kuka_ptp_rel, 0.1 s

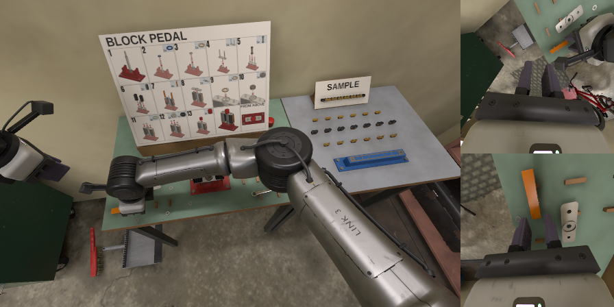R joints 79 -10 -98 78 82 -66 -4, 425 229 33, -2 26 -97, 100 6 0, 26. L joints 93 69 -86 115 93 -86 5, 471 344 201, 13 -11 -99, -65 -76 0, 21. Torso joints 270. Base. Head -8 60. Camera 226 -9 603, 49 -7 -87, -14 -99 0

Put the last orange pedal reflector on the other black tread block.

R: PTP_REL {A1 -0.35, A2 -0.02, A3 -0.21, A4 -0.22, A5 -0.25, A6 0.24, A7 -0.12}
